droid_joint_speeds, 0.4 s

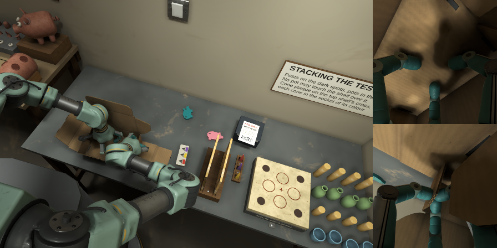R joints 48 35 -89 111 37 -91 24, 497 -136 46, 63 0 -78, 0 100 0, 0, tips 0 -11 132, 5 4 132, -6 5 132. L joints 77 4 -124 74 102 -62 -18, 478 6 3, 1 -1 -100, 35 94 -1, 45, tips 0 30 133, 26 -15 133, -26 -16 133. Torso joints 439. Base. Camera 34 -431 1034, 54 10 -84, 26 -96 6

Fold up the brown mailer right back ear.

[0.03, 0.01, 0.04, 0.10, 0.08, -0.12, 0.03, 0.96, 0.000, 0.003, -0.003, -0.002, -0.001, -0.003, 0.002, -0.001, -0.004, 0.51, 0.12, 0.00, 0.69, 0.16, -0.15, 0.43, 0.58, 0.000, -0.003, -0.001, 0.001, 0.009, -0.005, 0.003, -0.001, -0.004, -0.007, 0.000, 0.000, 0.000]
